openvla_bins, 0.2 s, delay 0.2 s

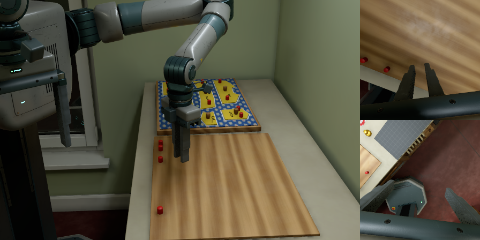R -265 53 715, 2 91 42, -79 27 -55, 128. L 4 103 1196, 2 90 43, 57 35 -75, 24. Base. Camera 677, -2 -91 -42

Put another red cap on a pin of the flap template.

128 128 128 128 128 128 255 115 147 94 129 148 138 48 128 128 128
